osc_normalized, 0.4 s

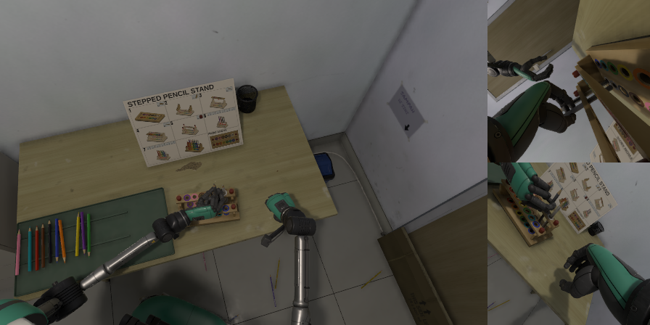R 607 -219 899, 10 -7 -99, 62 78 1, 24, tips 15 27 124, 21 66 125, 4 66 126, -13 67 122, -28 69 110. L 607 6 883, 99 5 -11, -5 100 4, 6, tips 15 -36 123, 23 -57 125, 6 -56 125, -10 -43 56, -22 -41 51. Base. Camera 271 -228 1937, 41 16 -90, 37 -93 1

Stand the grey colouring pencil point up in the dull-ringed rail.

[0.000, 0.000, 0.000, 0.000, 0.000, 0.000, 0.50, 0.000, 0.000, 0.000, 0.000, 0.000, 0.000, 0.000, 0.000, 0.000, 0.000, 0.000, 0.000, 0.000, 0.000, 0.000, -0.004, -0.004, -0.019, -0.006, 0.011, 0.000, 1.00, 0.000, 0.000, 0.000, 0.000, 0.000, 0.000, 0.000, 0.000, 0.000, 0.000, 0.000, 0.000, 0.000, 0.000, 0.000, 0.000, 0.000, 0.000]
